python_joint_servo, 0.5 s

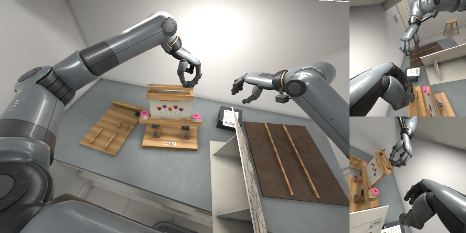R joints 41 52 -31 109 73 -57 -5, 623 -96 298, 15 21 -97, 58 77 26, 34, tips 17 22 123, 26 72 125, 6 73 125, -15 72 121. L joints 64 56 -45 95 98 -74 -9, 605 112 328, -18 -4 -98, -50 86 6, 17, tips 18 -31 123, 25 -63 124, 6 -65 124, -13 -41 58. Torso joints 692. Base. Head 17 49. Camera 123 22 684, 63 19 -75, 29 -96 0
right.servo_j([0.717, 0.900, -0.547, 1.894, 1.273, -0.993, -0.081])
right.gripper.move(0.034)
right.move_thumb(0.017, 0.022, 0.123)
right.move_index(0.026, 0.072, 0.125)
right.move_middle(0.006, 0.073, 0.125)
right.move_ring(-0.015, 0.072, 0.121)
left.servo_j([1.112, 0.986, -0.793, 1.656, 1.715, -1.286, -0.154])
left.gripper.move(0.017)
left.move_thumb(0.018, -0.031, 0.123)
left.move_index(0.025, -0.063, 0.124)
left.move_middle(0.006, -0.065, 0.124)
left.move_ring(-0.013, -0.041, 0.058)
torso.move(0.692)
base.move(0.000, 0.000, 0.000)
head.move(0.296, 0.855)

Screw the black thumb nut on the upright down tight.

right.servo_j([0.720, 0.898, -0.549, 1.889, 1.274, -0.994, -0.083])
right.move_thumb(0.017, 0.021, 0.123)
left.servo_j([1.127, 0.915, -0.753, 1.515, 1.836, -1.387, -0.455])
left.gripper.move(0.021)
left.move_thumb(0.018, -0.029, 0.123)
left.move_index(0.025, -0.067, 0.124)
left.move_middle(0.006, -0.068, 0.124)
left.move_ring(-0.013, -0.041, 0.059)
